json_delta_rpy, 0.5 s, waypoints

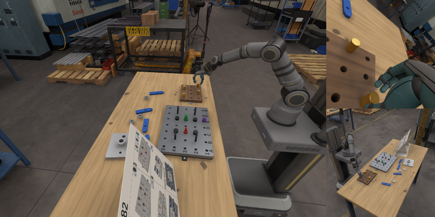R 514 -304 60, 0 0 -100, 85 -53 0, 31, tips 13 18 105, 18 61 105, 4 62 105. Base. Camera 656 762 633, 9 -79 -61, -99 -10 -1

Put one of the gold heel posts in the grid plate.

{"arm": {"position": {"x": -0.5, "y": -1.3, "z": -16.3}, "rotation": {"roll": -0.2, "pitch": 0.0, "yaw": 0.0}, "thumb": {"thumb_x": 0.1, "thumb_y": 0.0, "thumb_z": 0.0}, "index": {"index_x": 0.0, "index_y": 0.1, "index_z": 0.0}, "middle": {"middle_x": 0.0, "middle_y": 0.1, "middle_z": 0.0}}, "base": {"forward": 0.2, "left": 0.2, "turn_left": 0.0}}
